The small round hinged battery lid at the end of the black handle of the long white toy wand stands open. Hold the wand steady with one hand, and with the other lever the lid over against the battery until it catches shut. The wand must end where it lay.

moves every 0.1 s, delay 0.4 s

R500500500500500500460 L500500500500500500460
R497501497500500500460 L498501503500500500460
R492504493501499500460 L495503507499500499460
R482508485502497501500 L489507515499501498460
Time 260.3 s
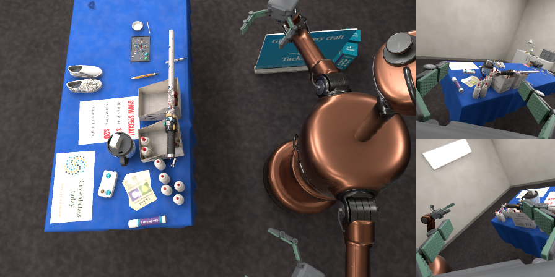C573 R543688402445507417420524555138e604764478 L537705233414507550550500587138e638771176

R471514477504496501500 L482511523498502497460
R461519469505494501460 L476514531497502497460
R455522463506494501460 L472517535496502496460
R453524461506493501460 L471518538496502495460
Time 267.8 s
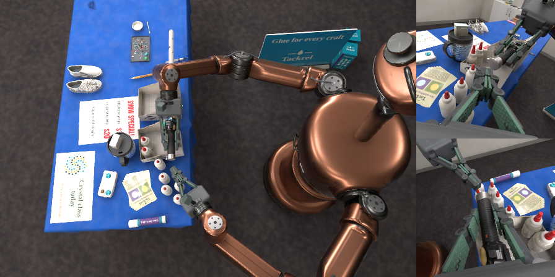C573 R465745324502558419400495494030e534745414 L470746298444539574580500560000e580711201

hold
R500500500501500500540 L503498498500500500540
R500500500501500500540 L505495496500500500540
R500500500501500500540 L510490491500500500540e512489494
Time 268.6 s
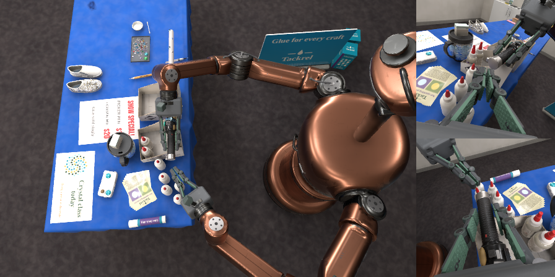C573 R465746324502558419400495494041e533745414 L471745296444539573580500560011e582710199

R510458516500500501533 L521480480500500500540
R518451522 L522480480500500500540
R525451526 L521480481500500499540
R532456528 L520482481500501499535
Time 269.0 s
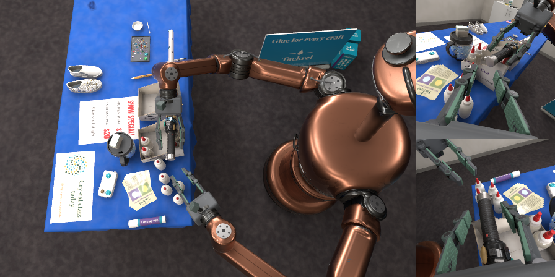C573 R465740327502558419400495494081e533742414 L479738289444538573579500561051e590706195

R535463528 L518483483
R532474523 L515487486
R524484516 L510491491500500500500
R514493509 L506495495
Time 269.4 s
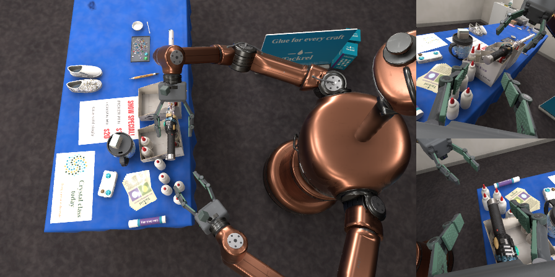C573 R472725334501559419400494495100e536735421 L485732284444539573579500561083e598704191

R506497504
L501498499
hold
hold
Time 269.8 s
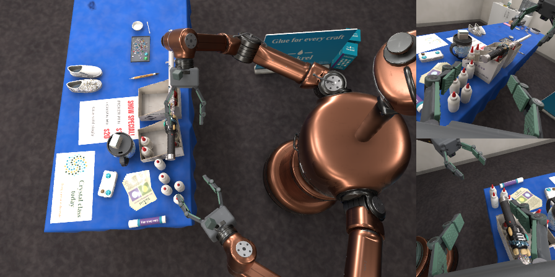C573 R481719341501559419400494495100e539734428 L489729280444539573580500561100e603703188

hold
hold
hold
L501499501
hold
